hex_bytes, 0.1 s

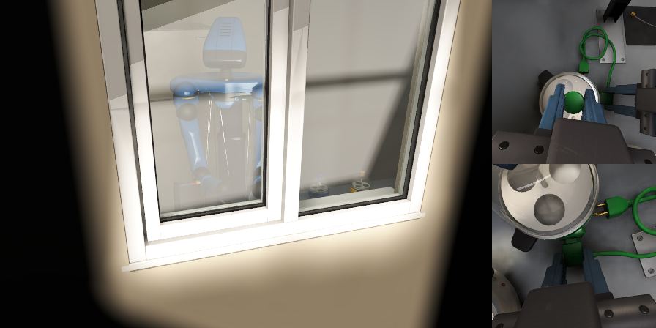R -88 1054 1639, 6 90 -42, -99 0 -14, 26. L -63 955 1548, -58 82 -7, -11 0 99, 26. Base. Camera 1094, 0 39 92, 100 0 0

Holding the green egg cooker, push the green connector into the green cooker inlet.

8207FF8118098067FEFC2800800800800800800FFF800800800
